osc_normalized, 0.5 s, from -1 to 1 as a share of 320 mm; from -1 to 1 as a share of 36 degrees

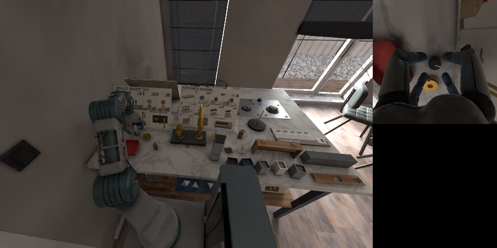R 385 -515 902, 0 0 -100, -78 -63 0, 59, tips 0 -39 157, 39 0 157, 0 39 157, -39 0 157. Base. Head -83 43. Camera -50 80 1565, 9 -72 -68, -99 -12 0

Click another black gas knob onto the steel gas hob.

[-0.001, 0.001, -0.049, 0.000, 0.000, 0.000, 0.26, 0.000, 0.000, 0.000, 0.000, 0.000, 0.000, 0.000, 0.000, 0.000, 0.000, 0.000, 0.000, 0.000, 0.000, 0.000, 0.000, 0.000]
